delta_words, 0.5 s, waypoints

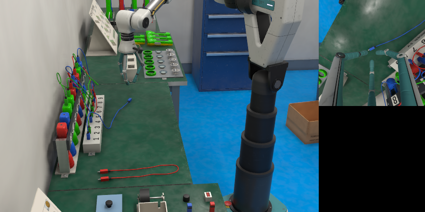R -141 756 1738, 1 100 0, -96 1 -28, 30, tips 0 -22 199, 18 11 199, -18 11 200. Base. Camera 863, 0 45 89, 100 0 0

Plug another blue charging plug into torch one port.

R left 1 down 32 away 6 cw 10t500500500i500500500m500500500 B500500500
